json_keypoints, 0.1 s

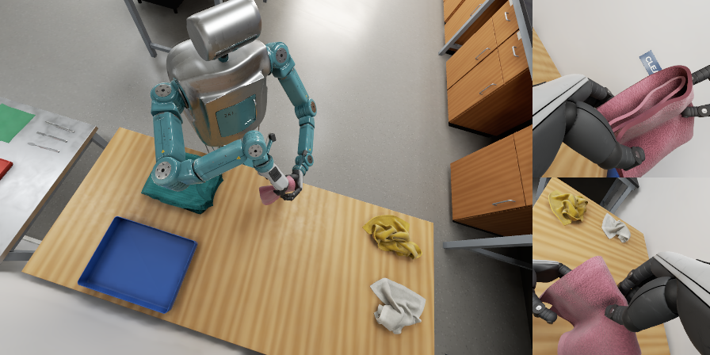R 526 -68 1153, 0 0 -100, 98 20 0, 4, tips 19 41 123, 21 65 126, 5 56 127. L 524 -23 1058, -18 -94 30, -98 18 0, 47, tips 15 -16 124, 21 -79 126, 4 -76 126. Base. Camera 683 -281 1887, -26 26 -93, 55 83 7
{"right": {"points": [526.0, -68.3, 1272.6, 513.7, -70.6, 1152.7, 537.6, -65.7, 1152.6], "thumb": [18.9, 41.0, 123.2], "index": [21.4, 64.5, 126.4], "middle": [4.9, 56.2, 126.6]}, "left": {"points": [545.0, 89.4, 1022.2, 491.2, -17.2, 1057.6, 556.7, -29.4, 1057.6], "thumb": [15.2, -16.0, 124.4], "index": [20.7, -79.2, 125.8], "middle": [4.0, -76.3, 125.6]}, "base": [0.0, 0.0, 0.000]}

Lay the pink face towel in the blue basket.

{"right": {"points": [526.0, -68.4, 1272.7, 515.9, -70.2, 1152.7, 535.5, -66.2, 1152.6], "thumb": [16.4, 55.8, 117.0], "index": [21.4, 61.4, 125.7], "middle": [5.0, 45.3, 121.4]}, "left": {"points": [544.9, 89.5, 1022.2, 500.1, -18.8, 1057.6, 547.8, -27.7, 1057.6], "thumb": [15.2, -24.9, 124.4], "index": [20.7, -66.7, 125.8], "middle": [4.0, -63.3, 125.6]}, "base": [0.1, 0.1, 0.000]}
